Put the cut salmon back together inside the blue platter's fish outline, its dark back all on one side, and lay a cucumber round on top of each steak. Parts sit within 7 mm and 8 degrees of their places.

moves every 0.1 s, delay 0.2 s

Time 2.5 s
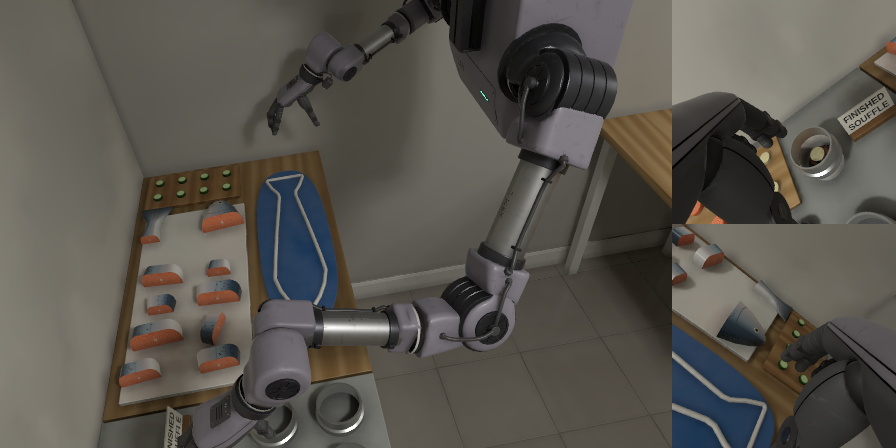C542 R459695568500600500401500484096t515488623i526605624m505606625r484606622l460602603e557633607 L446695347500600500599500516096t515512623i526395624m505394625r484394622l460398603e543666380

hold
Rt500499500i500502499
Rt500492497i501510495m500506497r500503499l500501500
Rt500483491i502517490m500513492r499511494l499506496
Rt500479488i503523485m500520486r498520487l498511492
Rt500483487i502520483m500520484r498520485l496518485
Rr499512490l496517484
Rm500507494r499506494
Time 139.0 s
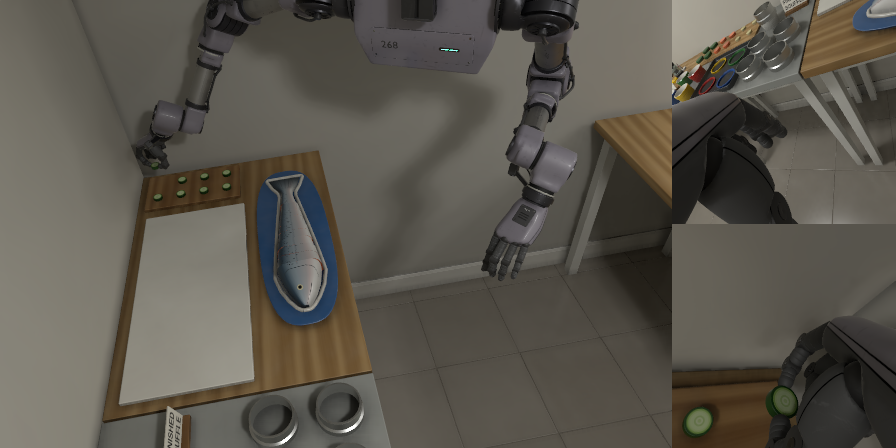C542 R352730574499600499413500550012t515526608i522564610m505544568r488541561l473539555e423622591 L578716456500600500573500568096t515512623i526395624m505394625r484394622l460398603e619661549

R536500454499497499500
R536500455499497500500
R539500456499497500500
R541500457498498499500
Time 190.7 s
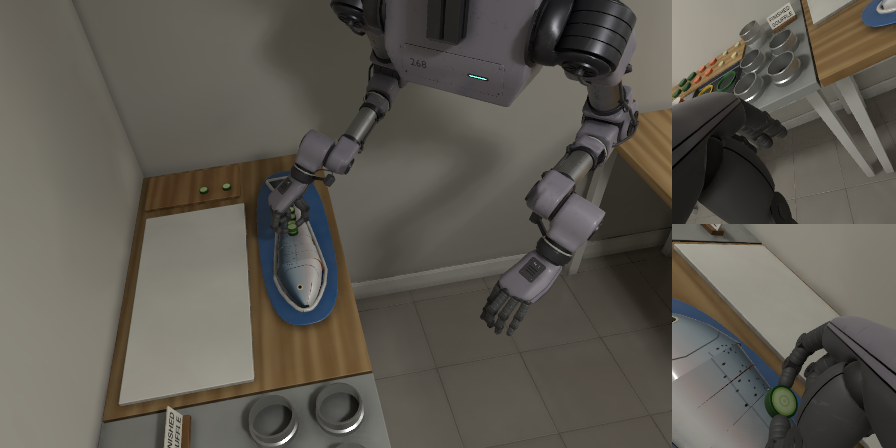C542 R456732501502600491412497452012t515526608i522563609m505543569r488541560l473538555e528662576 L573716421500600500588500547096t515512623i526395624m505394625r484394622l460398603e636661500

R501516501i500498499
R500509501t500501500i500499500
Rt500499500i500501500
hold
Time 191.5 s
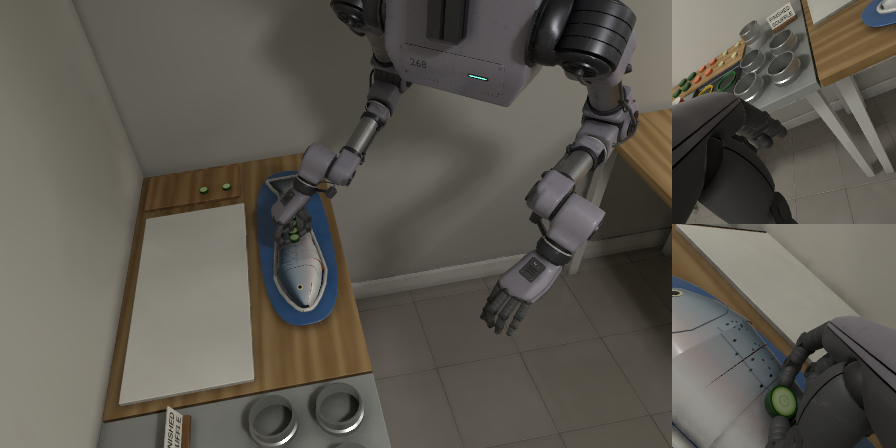C542 R456739501502600491412497452015t515525609i523565610m505543569r488541560l473538555e528664573 L573716421500600500588500547096t515512623i526395624m505394625r484394622l460398603e636661500

Rt500496500m500500503r500499503l500499503
Rt500499500m500500504r500499504
Rm500500503r500500503l500500502
Rm500500502r500500502l500500501
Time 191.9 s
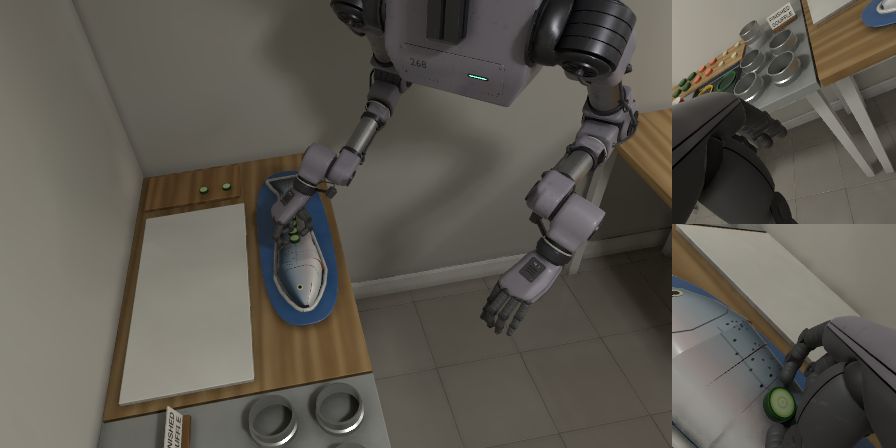C542 R456739501502600491412497452024t515519609i523572610m505543571r489540563l473538557e528664573 L573716421500600500588500547096t515512623i526395624m505394625r484394622l460398603e636661500

Rl500500501
R500496500r500500501
R500490500
R499480500
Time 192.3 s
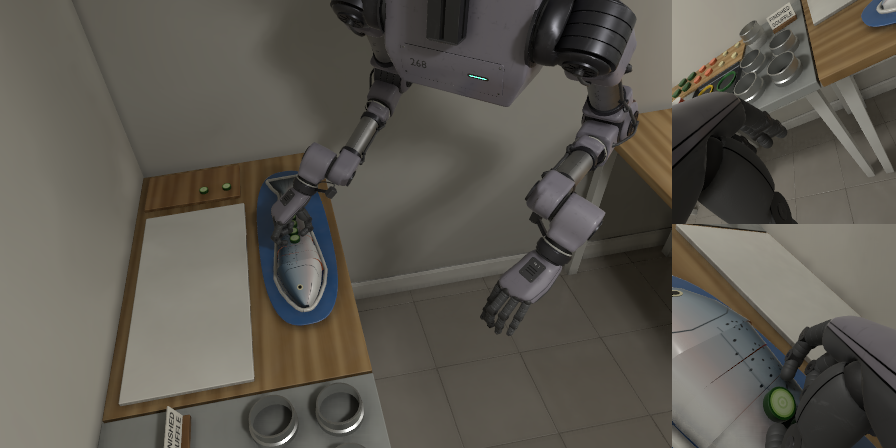C542 R456739501502600490412497452024t515519609i523573610m505543574r489540566l473538559e528664574 L573716421500600500588500547096t515512623i526395624m505394625r484394622l460398603e636661500

R499475501m500500501
R495479506500504500500
R488487512500509500500
R477494522501516500500
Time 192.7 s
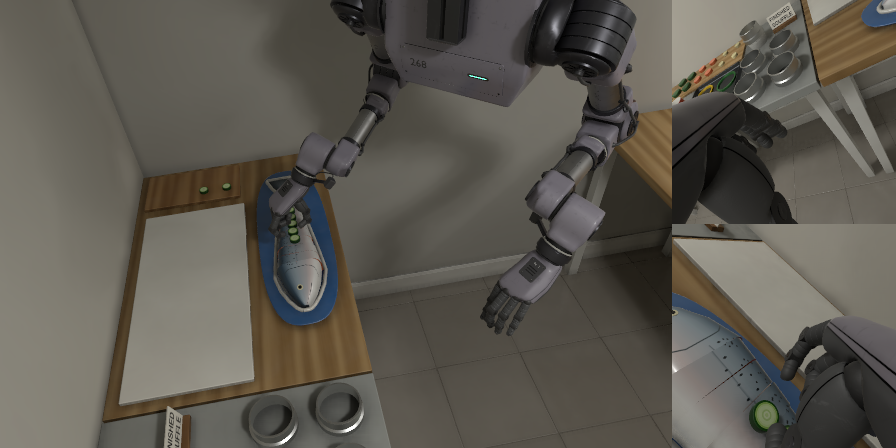C542 R455730502502600490411497454024t515519609i523573610m505543574r489540566l473538559e527661578 L573716421500600500588500547096t515512623i526395624m505394625r484394622l460398603e636661499

R469498530501522500500
R462500537502527500500
R460501539502529500500
R458501541502531500500
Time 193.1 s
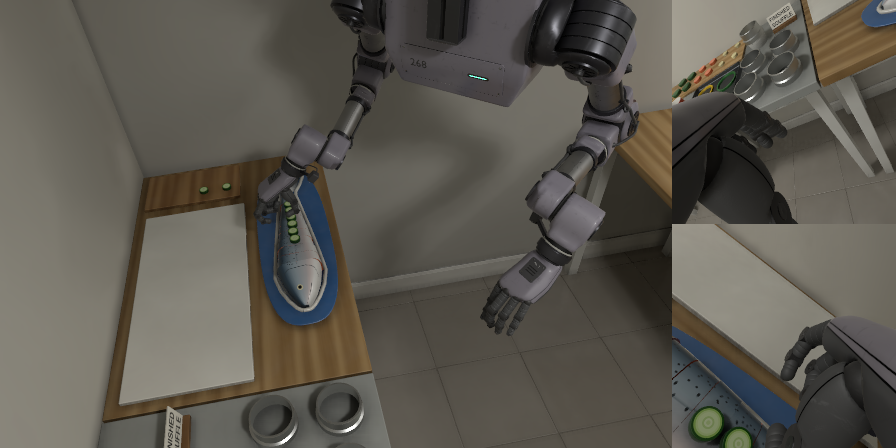C542 R443729514500600491402498482024t515519609i523573610m505543575r489540566l473538559e513656586 L573716421500600500588500547096t515512623i526395624m505394625r484394622l460398603e636661499

R458501541502531500500
R458500541502531499500
R459500540502530499500
R457501541503531499500
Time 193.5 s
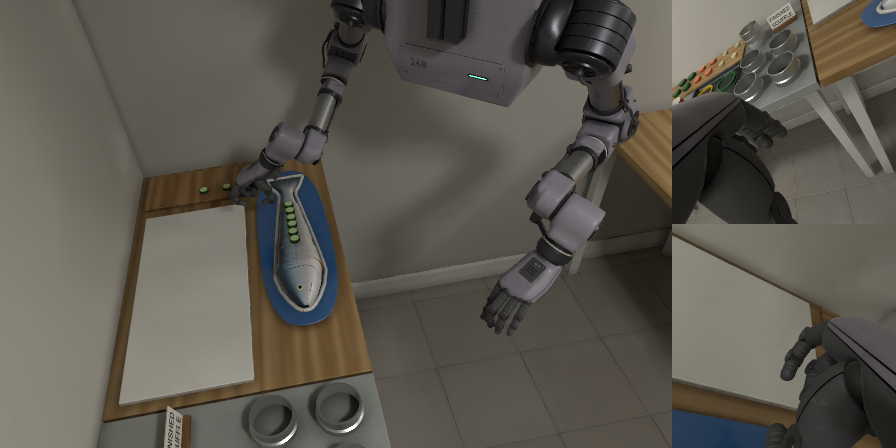C542 R423729533498600494405500531024t515519609i523573610m505543575r489540566l473538559e493650590 L573716421500600500588500547096t515512623i526395624m505394625r484394622l460398603e636661499

R458501540502530499500
R458500541502531498500
R458500542502531498500
R458500541502531498500
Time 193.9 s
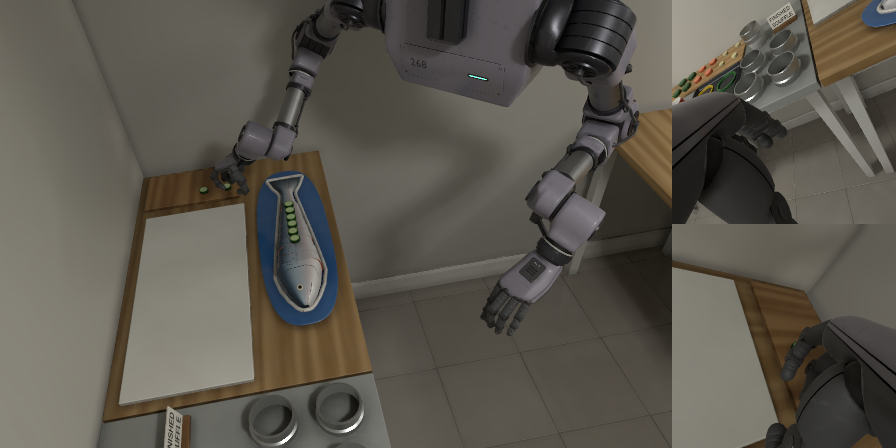C542 R408729547498600497424500565024t515519609i523573610m505543575r489540566l473538559e474642589 L573716421500600500588500547096t515512623i526395624m505394625r484394622l460398603e636661499

R459500540501530498500
R460500538501528499500
R465500534501525499500
R476501524501519499500
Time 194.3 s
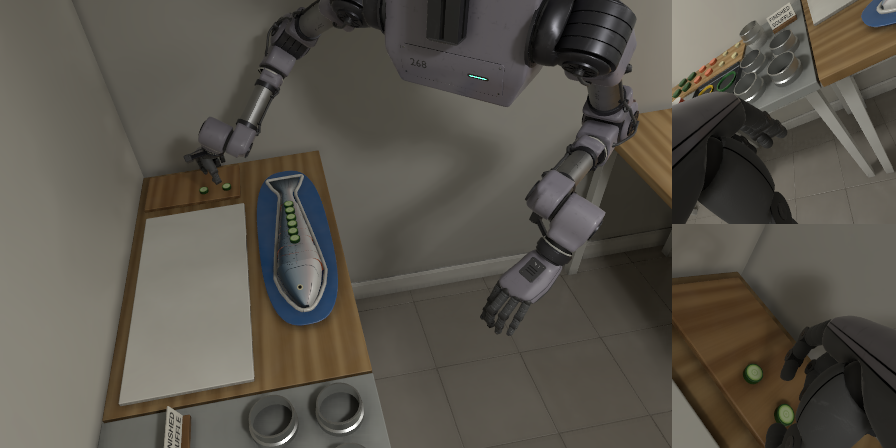C542 R388729566499600499462501593024t515519609i523573610m505543575r489540566l473538559e462641582 L573716421500600500588500547096t515512623i526395624m505394625r484394622l460398603e636661499

R486501514501511499500
R494502507500505499500
R499501502500501500500
hold
